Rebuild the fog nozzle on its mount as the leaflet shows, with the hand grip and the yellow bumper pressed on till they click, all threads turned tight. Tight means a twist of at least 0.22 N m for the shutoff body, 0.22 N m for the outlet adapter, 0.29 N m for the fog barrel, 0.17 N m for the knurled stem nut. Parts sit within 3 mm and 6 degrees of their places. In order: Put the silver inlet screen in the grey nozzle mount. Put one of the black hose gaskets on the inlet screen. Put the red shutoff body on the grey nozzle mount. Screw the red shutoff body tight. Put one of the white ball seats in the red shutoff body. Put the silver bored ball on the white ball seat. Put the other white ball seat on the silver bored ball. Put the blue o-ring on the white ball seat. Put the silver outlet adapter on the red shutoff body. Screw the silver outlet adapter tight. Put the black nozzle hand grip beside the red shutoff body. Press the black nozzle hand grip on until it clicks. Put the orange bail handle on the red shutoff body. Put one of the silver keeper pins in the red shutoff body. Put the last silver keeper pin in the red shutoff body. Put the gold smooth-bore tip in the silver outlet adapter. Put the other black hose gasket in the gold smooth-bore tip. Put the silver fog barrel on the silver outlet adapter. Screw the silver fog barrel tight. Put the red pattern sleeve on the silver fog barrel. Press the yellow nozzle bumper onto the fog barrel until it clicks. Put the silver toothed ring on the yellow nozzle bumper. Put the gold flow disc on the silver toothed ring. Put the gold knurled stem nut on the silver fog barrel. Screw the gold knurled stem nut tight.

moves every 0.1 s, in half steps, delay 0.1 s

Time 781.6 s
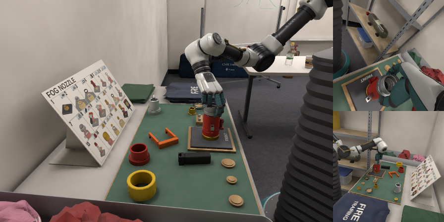C525 R540586441500600500538500407059t516508625i524583626m506583625r490540566l478539560e599550494

R504496501500516500500t500516499i499494500m500495499r500500498l501500499
R502496500500552500500t501530495i499487498m500488497r500500497l501500497
R502498500502590500500t503537492i498482498m500483496r500500497
R502496498500612500500i498483497r500500497l501500497
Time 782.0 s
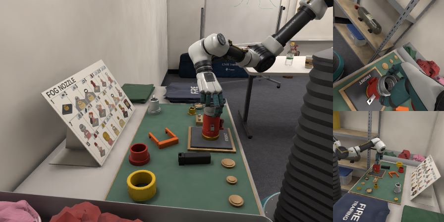C525 R540586441500600501505501400055t515512625i524582625m506582625r490540564l479539558e605553501

R502496498500616502500t503537491i498480497m499481495r500500497
R500496498500614502500t504536491r500500497l500500498
R500496498500612500500t503532493i498482497m500482496r500500497l500500498
R498496500500612500500t503529494i498484498m500484497l500500498
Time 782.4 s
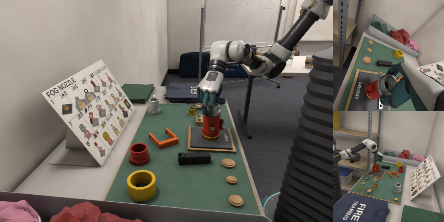C525 R540586441501600499432500427055t515512625i524582625m506581625r490540560l479540555e620562499

R500496500502614500500t503525496i499487499m500487498r500501497l500501498
R500496502504616501500t502521497i499489499m500490498l500501498
R500498502504616501500t501519497i499490499l500501498
R502498502504616501500m500491498r499501499
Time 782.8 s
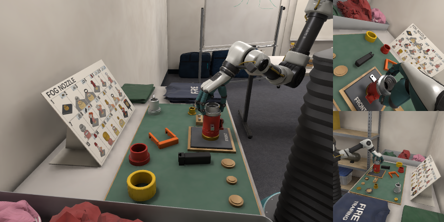C525 R540586441500600499400500498056t516510625i524581625m506581625r490541557l479541552e630566478

R502498502502618500500t501522497i498489499m500490498l500501499
R502496502502616500500t501528495i498486498m499487497r500501499
R502496502502614500500t501533494i498484498m499485497r500501499
R502496502502580500500t502534493
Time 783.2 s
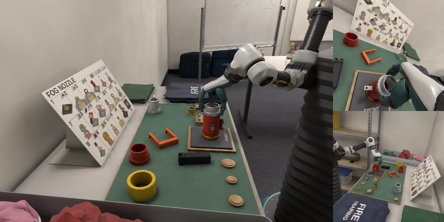C525 R540586441500600500430500571055t516510624i524581625m506580625r490542556l478542551e626560461

R503494503500536500500r500501499
R503496503500508500500t503532494i499486498m500487497
Rt502530495i499487498m500488497
Rt501528495i499488498m500489497
